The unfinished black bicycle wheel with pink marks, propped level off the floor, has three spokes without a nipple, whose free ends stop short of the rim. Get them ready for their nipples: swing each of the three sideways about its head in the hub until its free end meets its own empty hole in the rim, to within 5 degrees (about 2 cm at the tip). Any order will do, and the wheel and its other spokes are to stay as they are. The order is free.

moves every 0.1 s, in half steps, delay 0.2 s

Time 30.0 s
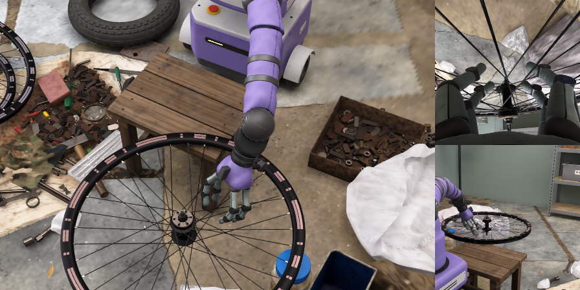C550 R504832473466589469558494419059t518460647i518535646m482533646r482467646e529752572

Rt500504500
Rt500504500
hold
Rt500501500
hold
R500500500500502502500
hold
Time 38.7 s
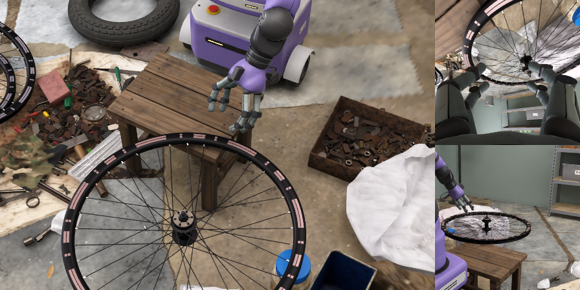C550 R509790510458584464558494419068t519458647i518542647m482542646r482458647e555693600

done
